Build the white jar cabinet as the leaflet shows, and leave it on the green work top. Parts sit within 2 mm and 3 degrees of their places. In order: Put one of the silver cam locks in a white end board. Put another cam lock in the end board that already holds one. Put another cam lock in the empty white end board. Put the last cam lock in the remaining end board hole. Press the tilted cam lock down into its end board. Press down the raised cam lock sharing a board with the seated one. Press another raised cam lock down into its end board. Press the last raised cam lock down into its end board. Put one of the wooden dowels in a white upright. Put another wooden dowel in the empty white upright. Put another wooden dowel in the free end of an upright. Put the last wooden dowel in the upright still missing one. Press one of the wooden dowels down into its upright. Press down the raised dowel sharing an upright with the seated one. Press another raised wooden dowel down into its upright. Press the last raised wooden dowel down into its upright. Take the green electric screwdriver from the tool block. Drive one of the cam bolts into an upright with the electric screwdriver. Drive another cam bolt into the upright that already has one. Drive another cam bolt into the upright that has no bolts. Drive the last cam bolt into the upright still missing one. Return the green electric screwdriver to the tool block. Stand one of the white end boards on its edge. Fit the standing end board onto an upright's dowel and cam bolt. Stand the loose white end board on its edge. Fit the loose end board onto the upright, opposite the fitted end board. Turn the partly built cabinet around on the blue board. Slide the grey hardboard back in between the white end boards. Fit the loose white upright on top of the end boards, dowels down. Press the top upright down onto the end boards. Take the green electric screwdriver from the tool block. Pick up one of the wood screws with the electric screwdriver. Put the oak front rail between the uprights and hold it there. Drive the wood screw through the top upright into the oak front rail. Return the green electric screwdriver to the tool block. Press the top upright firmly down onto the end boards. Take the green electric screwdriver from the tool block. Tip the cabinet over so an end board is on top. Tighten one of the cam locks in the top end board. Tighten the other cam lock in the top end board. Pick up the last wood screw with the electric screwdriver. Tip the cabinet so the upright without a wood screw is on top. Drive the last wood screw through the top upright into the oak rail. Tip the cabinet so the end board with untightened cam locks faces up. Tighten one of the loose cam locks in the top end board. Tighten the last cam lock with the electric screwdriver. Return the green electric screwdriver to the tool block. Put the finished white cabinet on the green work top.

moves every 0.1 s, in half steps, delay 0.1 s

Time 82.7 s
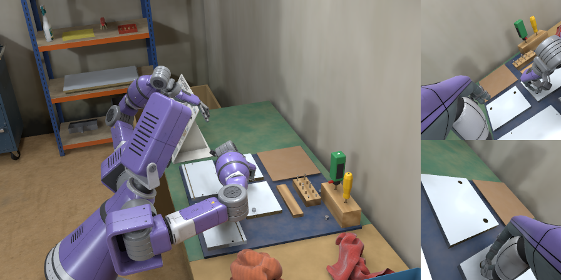C529 R518776649496600496574505567002t516534624i517559625m507545562r490543556e507730559 L470714676500600500402500479096t515512623i521394624m504394625r487393622e395715691

R500506500
hold
R503502500
R502502501
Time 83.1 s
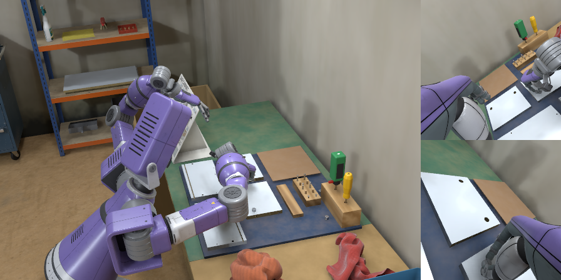C529 R518777649496600496574505567002t516534624i517559625m507545562r490543556e507730559 L470714676500600500402500479096t515512623i521394624m504394625r487393622e394715691

R502504501
hold
R500506500
hold
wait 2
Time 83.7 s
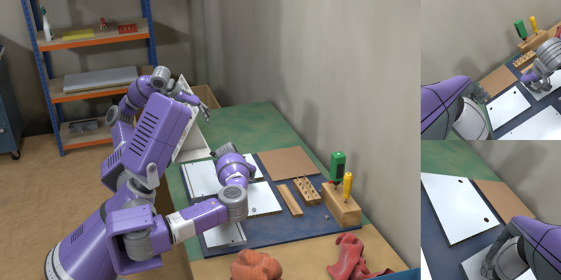C529 R518777650496600497574505567002t516534624i517558625m507545562r490543556e507730559 L470714676500600500402500479096t515512623i521394624m504394625r487393622e394715691

Rt500504499i500496499
Rt500501500i500500501
Rt500499500i500501500
R500508500t500499500i500502500
Rt500498500i500503500
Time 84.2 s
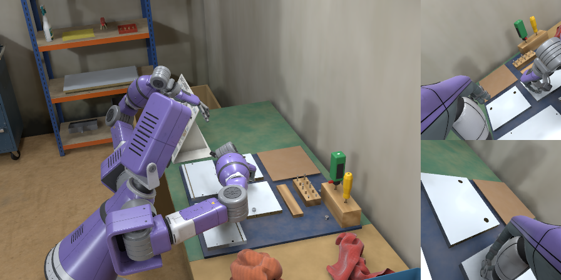C529 R518777650496600497574505567004t516532624i516559626m507545562r490543556e507730559 L470714676500600500402500479096t515512623i521394624m504394625r487393622e394715691

Rt500498500i499504500
Ri500505500
Ri500505500
R498506499i500505501
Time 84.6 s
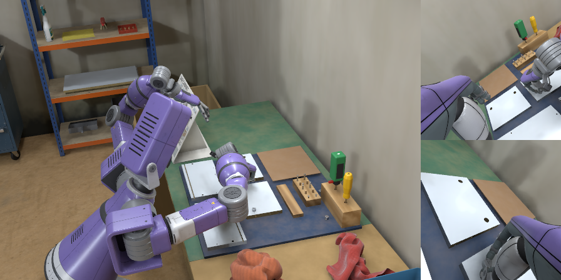C529 R519777650496600497574505567007t516530624i516560624m507545562r490543556e507730559 L470714676500600500402500479096t515512623i521394624m504394625r487393622e394715691

Ri499505501
R498494499i499505502
R500476500
R507456495502504501500m500500501r500500501
R515442489504508501500t500499500i500499500m500499506r500499505e502458486
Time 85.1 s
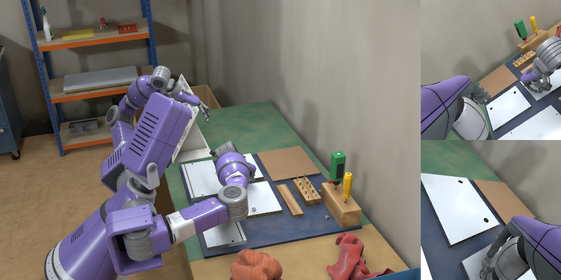C529 R518775650496600496574505567010t516530624i516566626m507545562r490543556e506729559 L471714676500600500402500479096t515512623i521394624m504394625r487393622e394715691

R531452476507518501500i500499499e506456474
R547476466513526500500m500499505r500499505e514478462
R559494458517532501500r500499505
R563500456520534501500t499499500i499500500m499500502r500499505
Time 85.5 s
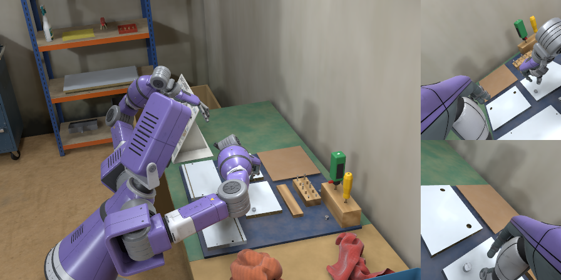C529 R524766645496600503581502558010t516529624i516565625m507544568r490542561e508723554 L470714676500600500402500479096t515512623i521394624m504394625r487393622e395715692

R563502453518534500500m499500502
R561500455517534501500
R560500456517534501500m500500502
R560502456518534500500m500500502
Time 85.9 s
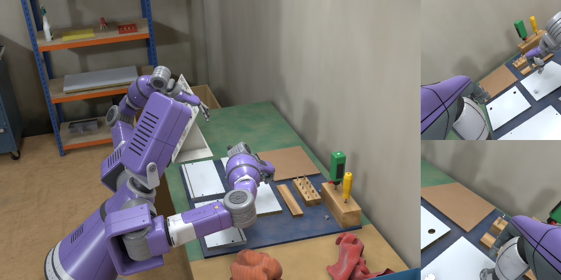C529 R537766636497598517593496536011t515529624i515566625m506543570r490541566e512725543 L470714676500600500402500479096t515512623i521394624m504394625r487393622e395715692

R558502455518534500500m500500502
R558500455517534501500m500500502
R560500456517534501500m500500502
R560502456518534500500
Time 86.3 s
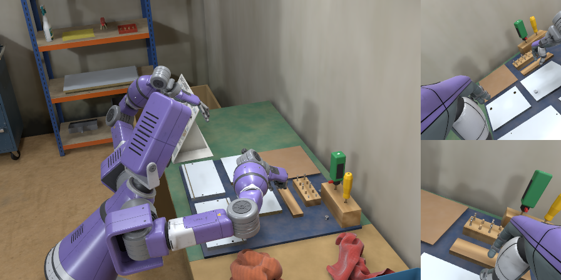C529 R550766628503595530599494512011t515529624i515566625m506543572r490541566e514727535 L471714676500600500402500479096t515512623i521394624m504394625r487393622e395715692

R557502457517532499500m500501502
R558502455517534498500
R559502458517534501500
R560502456517534501500
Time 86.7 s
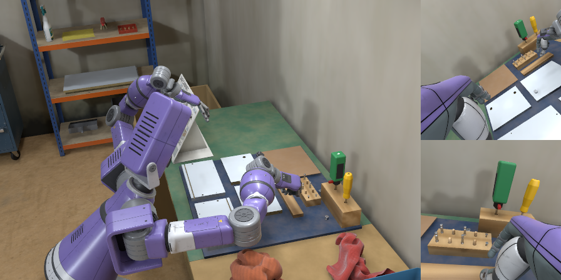C529 R563766619511591541599494486011t515529624i515565625m506544574r490541566e514730529 L470714676500600500402500479096t515512623i521394624m504394625r487393622e395715692

R560500456518534500500
R560502456518534500500
R559502458518534500500
R557502457518534500500
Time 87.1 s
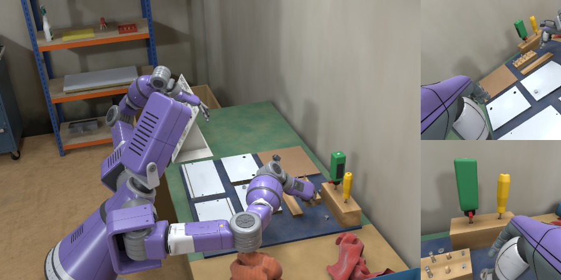C529 R576766610522585548592498462011t515529624i515565625m506544575r490541566e514733526 L470714676500600500402500479096t515512623i521394624m504394625r487393622e395715692

R553512461516532500500
R547532466513528500500
R536546475511520499500
R521550484507512498500
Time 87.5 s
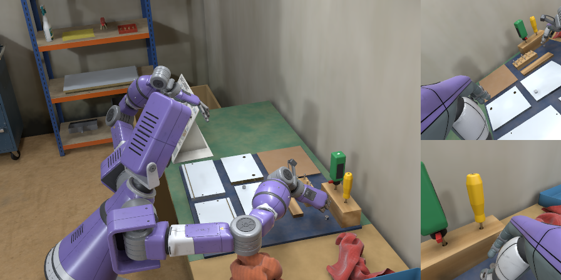C529 R586768603532580552583503444011t515529624i515565625m506544575r490541566e514736526 L470714676500600500402500479096t515512623i521394624m504394625r487393622e395715692

R511542491
hold
R500504500
hold
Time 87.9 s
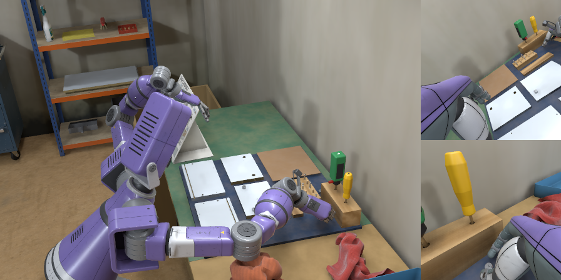C529 R591777600536577552578505438011t515529624i515565625m506544575r490541566e514741526 L471714676500600500402500479096t515512623i521394624m504394625r487393622e395715692

R500500500
R502502501
R503510503
R504518501
R503520500
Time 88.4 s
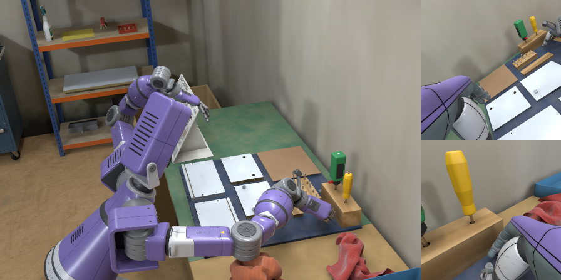C529 R591778600536577552578505438011t515529624i515565625m506544575r490541566e514741526 L470714676500600500402500479096t515512623i521394624m504394625r487393622e395715692

R500516500
R499508502
hold
hold
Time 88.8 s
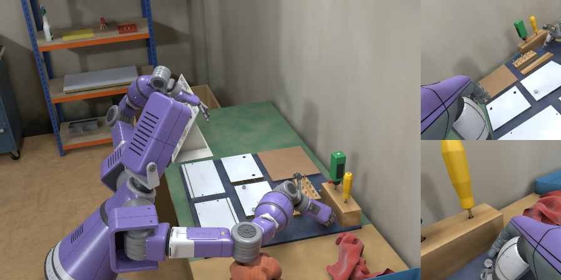C529 R591781600536577552578505438011t515529624i515565625m506544575r490541566e514743526 L470714676500600500402500479096t515512623i521394624m504394625r487393622e395715692

Rt500504500i500496500
Rt500505500i500495500
Ri500495500
Rt500504500i501494500
Rt500504500i501494500
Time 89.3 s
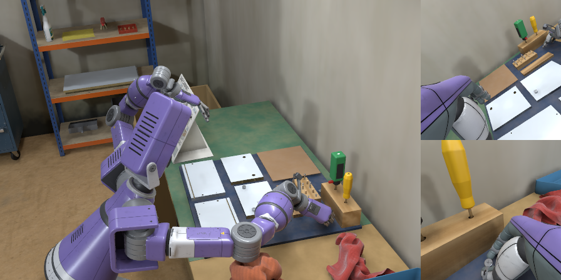C529 R591781600536577552578505438005t515533624i515561626m506544575r490541566e514743527 L470714676500600500402500479096t515512623i521394624m504394625r487393622e395715692

Rt500501500i500498500
Rt501505498i501495498m500500499r500500499
Rt501509497i501491497m500500497r500500497
Ri501492497
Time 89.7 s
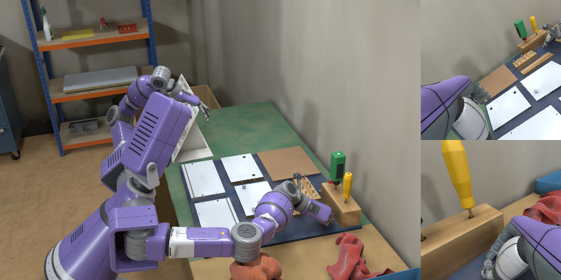C529 R591781600536577552578505438003t515533625i516559626m506544575r490541566e514742527 L470714676500600500402500479096t515512623i521394624m504394625r487393622e395715692

Rt501510497i502491497m500500497r500500497
Rm500500497r500500497
Rm500500497
Rt501509498i501491497m500500497r500500497
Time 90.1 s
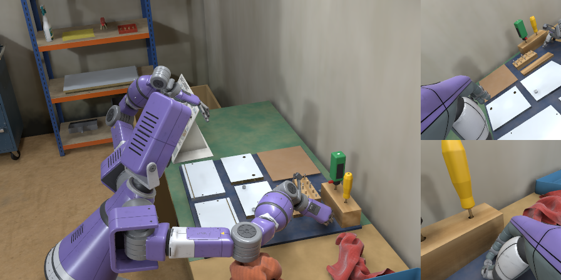C529 R591781600536577552578505438002t515534624i516558626m506544571r490541562e514743527 L470714676500600500402500479096t515512623i521394624m504394625r487393622e395715692

hold
Rm500500497r500501497
hold
R500488500
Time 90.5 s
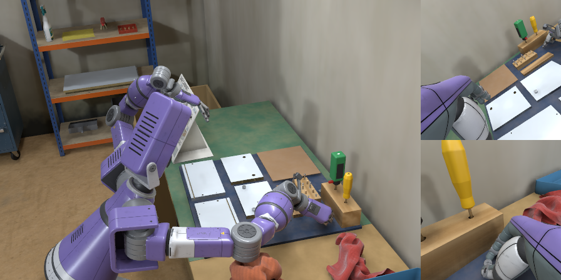C529 R591781600536577552578505438002t515534624i516558626m506544568r490541559e514743527 L470714676500600500402500479096t515512623i521394624m504394625r487393622e395715692

R500472500m500500497r500501498
R499452502
R494444508500498500500
R477446528500490500500
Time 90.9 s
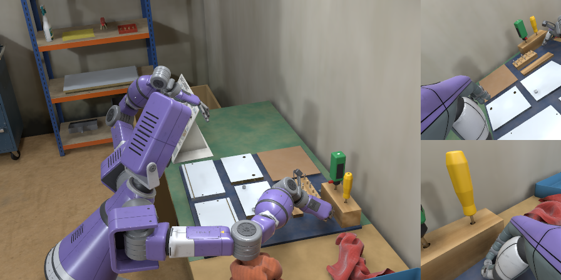C529 R591775600536577552578505438002t515534625i516558626m507544564r490542556e514740526 L471714676500600500402500479096t515512623i521394624m504394625r487393622e395715692

R456458552500482500500
R441474571500478500500
R435490578500476500500
R432498584500474500500
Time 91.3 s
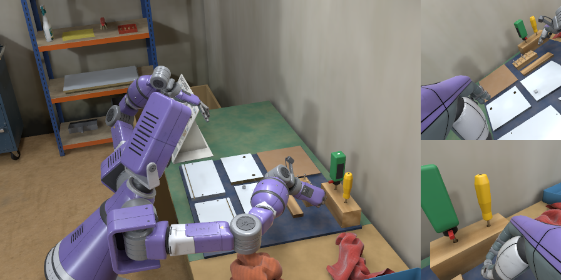C529 R585767608532577555583505445002t515534625i516558626m507544564r490542556e514736528 L470714676500600500402500479096t515512623i521394624m504394625r487393622e395715692

R432500584500472500500
R431502583500472500500
R432500581500472500500
R429500584500472500500
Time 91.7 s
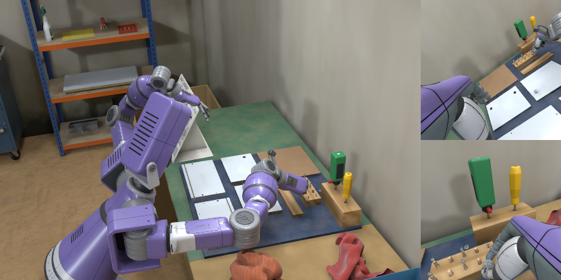C529 R568766627520577560593505464002t515534625i516558626m507544564r490542556e514736535 L470714676500600500402500479096t515512623i521394624m504394625r487393622e395715692

R432500581500474500500
R432500581500474500500
R434500583500472500500
R432500584502472501500e485492552
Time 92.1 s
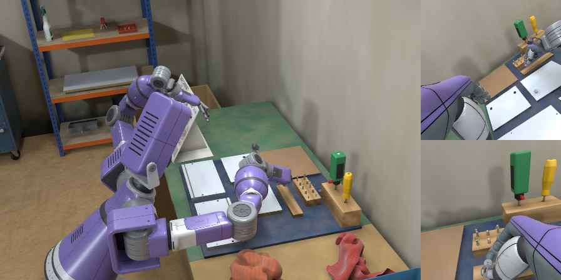C529 R553766644507577563598505483002t515534625i516558626m507544564r490542556e512736544 L470714676500600500402500479096t515512623i521394624m504394625r487393622e395715692

R434500583502474501500e482480553
R431500583500474500500e477482559
R431502583500474500500
R446520564500480500500
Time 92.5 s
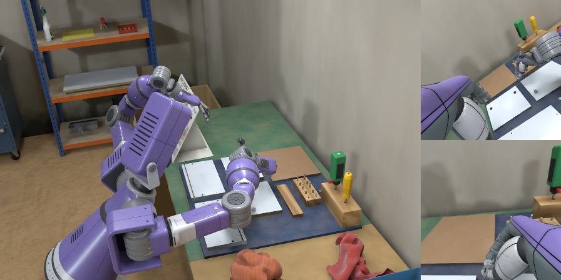C529 R539766662495577563600505502002t515534625i516558626m507544564r490542556e508733556 L470714676500600500402500479096t515512623i521394624m504394625r487393622e395715692

R469542540500488500500
R487546518500494500500
R495538506
R500522500
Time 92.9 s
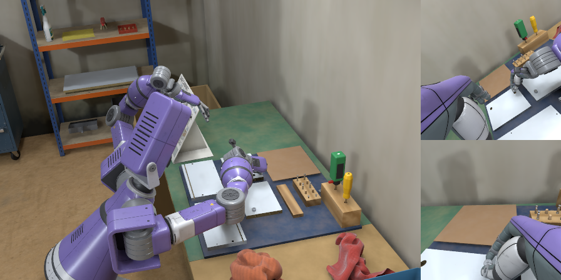C529 R531772672488578562599505512002t515534625i516558626m507544564r490542556e504737564 L470714676500600500402500479096t515512623i521394624m504394625r487393622e395715692

hold
hold
hold
R499500502
R497500503
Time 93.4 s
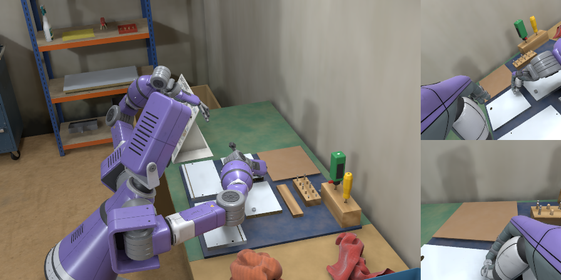C529 R530776672488578562599505513002t515534625i516558626m507544564r490542556e504738564 L470714676500600500402500479096t515512623i521394624m504394625r487393622e395715692

hold
hold
hold
R500502500t502509497i501492497m500501499r500501500
R499506502
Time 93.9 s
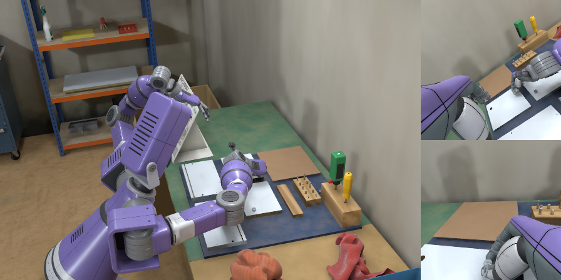C529 R530776672488578562599505513002t515534625i516558626m507544564r490542556e504738564 L470714676500600500402500479096t515512623i521394624m504394625r487393622e395715692

R499506502
R499504502
R500504500
R501504498
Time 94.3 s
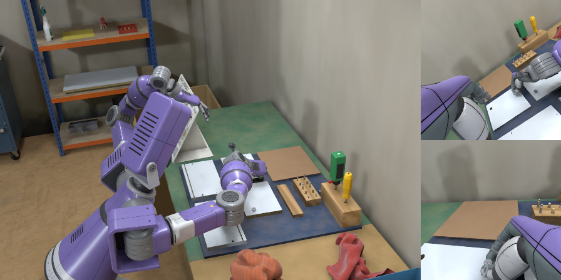C529 R530777673488578562599505513002t516535624i516559625m507545563r490543556e504739564 L470714676500600500402500479096t515512623i521394624m504394625r487393622e395715692

R503502500
R503504500
hold
R500506500
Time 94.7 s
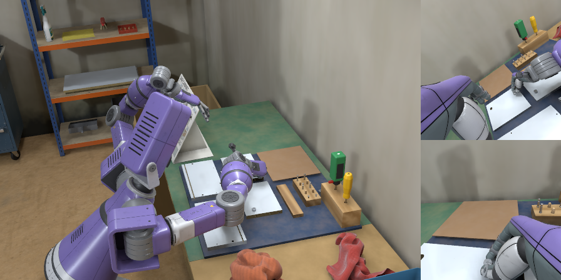C529 R530777672488578562599505513002t516534624i516558625m507545563r490543556e504739564 L470714676500600500402500479096t515512623i521394624m504394625r487393622e395715692

hold
hold
hold
R500498500
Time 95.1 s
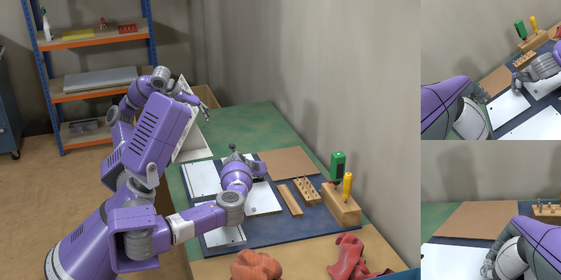C529 R530777672488577562599505513002t516534624i516558625m507545563r490543556e504739564 L470714676500600500402500479096t515512623i521394624m504394625r487393622e395715692

R500490500
hold
R499494502
hold
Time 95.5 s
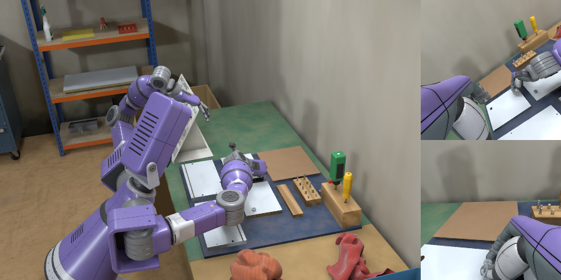C529 R530776672488578562599505513002t516534624i516558625m507545563r490543556e504738564 L471714676500600500402500479096t515512623i521394624m504394625r487393622e395715692

hold
R500504500
R498506499500498500500
R498508499
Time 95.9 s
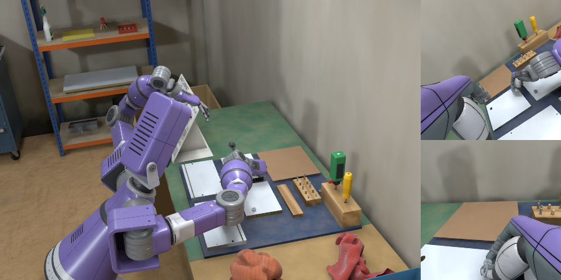C529 R530776673488578562599505513002t516534624i516558625m507545563r490543556e504738564 L470714676500600500402500479096t515512623i521394624m504394625r487393622e395715692

R501506498
R503504500t499509498
hold
R503504500
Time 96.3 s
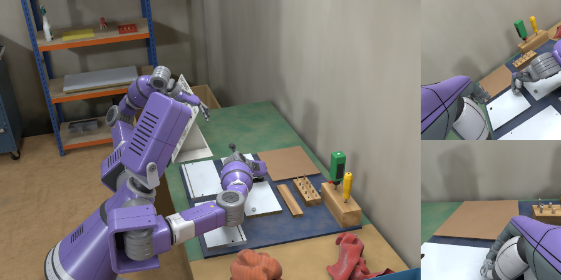C529 R530777672487578562599505514002t516534624i516558625m507545563r490543556e504739564 L470714676500600500402500479096t515512623i521394624m504394625r487393622e395715692

hold
R502506501
R500508500
hold
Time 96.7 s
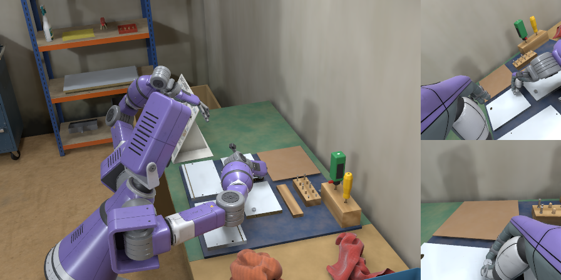C529 R530777672487577562599505514002t515534625i516558625m507545563r490543556e504739564 L470714676500600500402500479096t515512623i521394624m504394625r487393622e395715692

hold
hold
Rt500505499i500496499 L520508504
Rt500499500i500499500 L543516508
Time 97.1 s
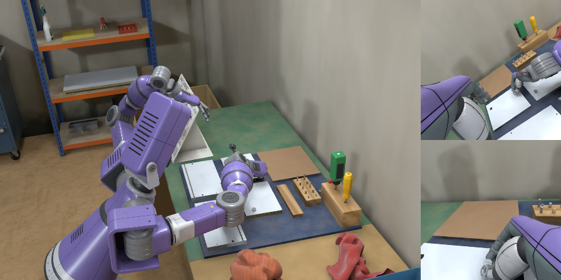C529 R530777672488577562599505514002t516534625i516558625m507545563r490543556e504739564 L470714676500600500402500479096t515512623i521394624m504394625r487393622e395715692

Ri500501500 L567526514
Rt500499500i500502500 L582530517
Rt500499500i500503500 L590534518
R500506500t499497500i499504500 L591534516
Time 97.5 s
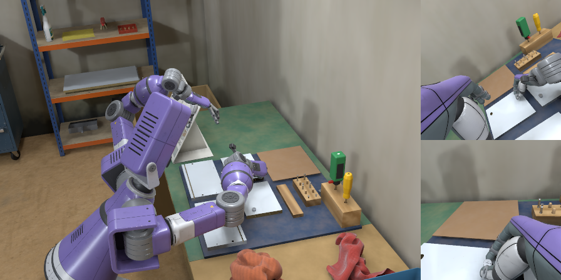C529 R530777672488577562599505514004t516532625i517558625m507545563r490543556e504739564 L480718677500600500402500479096t515512623i521394624m504394625r487393622e397708690

R500496500t499496499i499506500 L588534516500502497500
R500484500t499496500i499506501 L584532515
R499476502m500500501 L569528514
R499474502t499500500i500501500m500501503r500498504 L550520508
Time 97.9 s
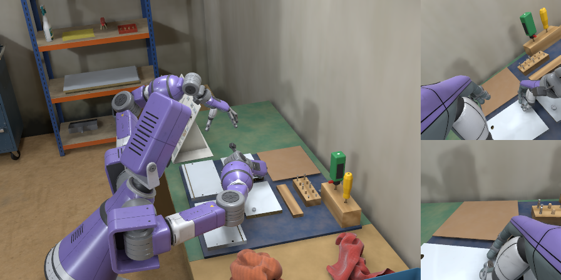C529 R530776672487578562599505513010t516529624i516564625m507545563r490543556e504738564 L501726681499600500402499480096t515512623i521394624m504394625r487393622e406698688

R500482500m500499506r500499505 L527510505
Rm500498508r500499505 L509502502
R500500500i499499500r500499506 L500498500500500500500
Rm500501503 L500498500
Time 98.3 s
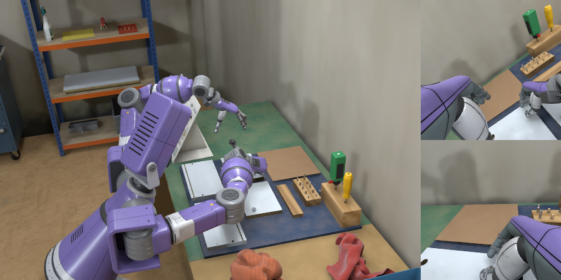C529 R530773672487578562599505513011t515529624i516565625m507544568r490542560e504736564 L508728682500600500402500480096t515512623i521394624m504394625r487393622e411695687

Rm500500502r500499504 L500500500
R500498500m500500502
R500480500
R500458500m499500502
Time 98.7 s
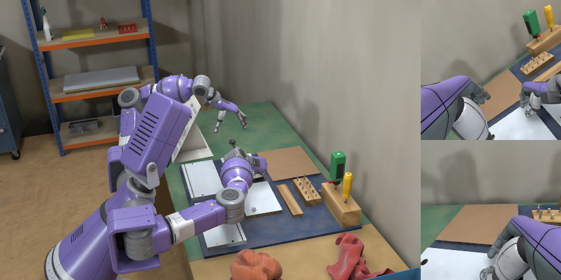C529 R530773672487578562599505513010t515529624i515564625m507544572r490541565e504736564 L508728682500600500402500480096t515512623i521394624m504394625r487393622e411695687

R500434500
R500418500e497448497
R500410500e493434499
R500414500e490442502
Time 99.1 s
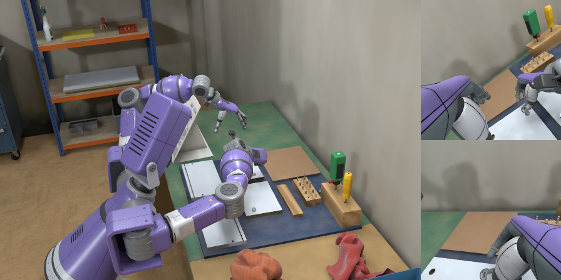C529 R530763672487578562599505513010t515529624i515564625m506544574r490541566e504729564 L508728682500600500402500480096t515512623i521394624m504394625r487393622e411695687

R500430500e487448503
R500450500e489456501
R500472500
hold
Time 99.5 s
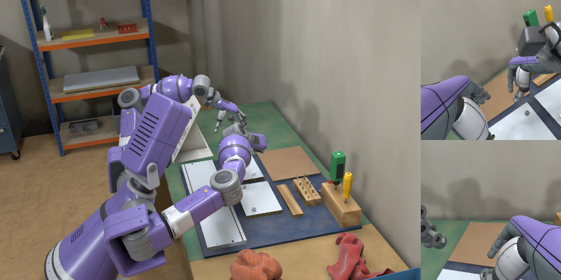C529 R530745672487578562599505513010t515529624i515564625m506544574r490541566e501718565 L508728682500600500402500480096t515512623i521394624m504394625r487393622e411695686

hold
hold
hold
B500502500
B500505500
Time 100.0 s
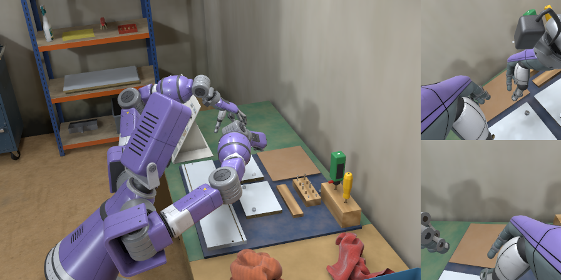C529 R530744672487578562599505514010t515529624i515564625m506544574r490541566e501717565 L508728682500600500402500480096t515512623i521394624m504394625r487393622e411695687

B500509500
B500513500
B500517500
B500521500
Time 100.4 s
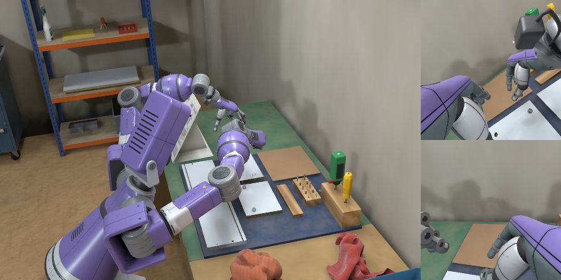C529 R529744676487578562599505514010t515529624i515564625m506544574r490541566e500717568 L507728686500600500402500480096t515512623i521394624m504394625r487393622e410695690

B500525500
B500527500
B500530499
B499532499
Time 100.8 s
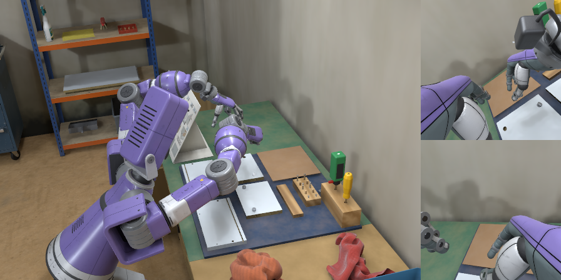C529 R527744687487578562599505513010t515529624i515564625m506544574r490541566e498717578 L504728697500600500402500480096t515512623i521394624m504394625r487393622e408695699

B499534500
B500536500
B500538500
B500539499
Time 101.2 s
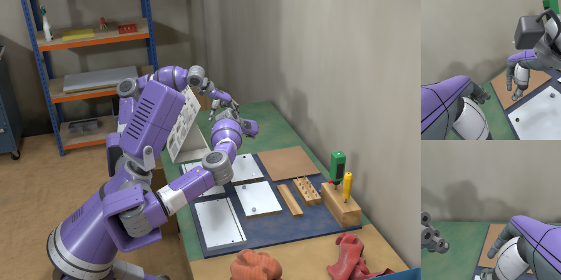C529 R524744701488578562599505513010t515529624i515564625m506544574r490541566e495717591 L501728711500600500402500480096t515512623i521394624m504394625r487393622e405695713

B500539500
B500540500
B499540500
Ri501500500 B499540499
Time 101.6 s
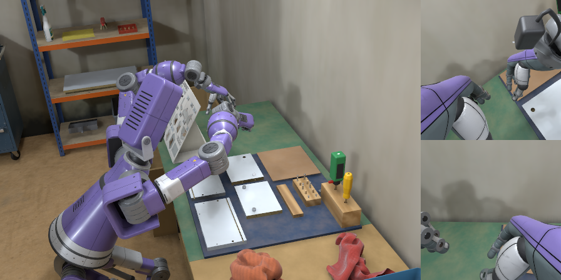C529 R520744717488578562599505513010t515529624i515564625m506544574r490541566e492717608 L498728727500600500402500480096t515512623i521394624m504394625r487393622e402695729

B500538499
B500537500
Ri499500500 B500535500
B500534500
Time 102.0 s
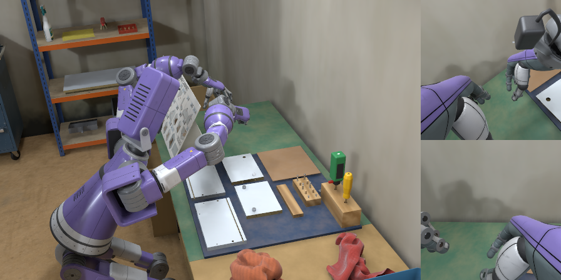C529 R517744733488578562599505513010t515529624i516564625m506544574r490541566e488717623 L495728743500600500402500480096t515512623i521394624m504394625r487393622e398695745

B500532500
B500529500
B500526499
B500523499
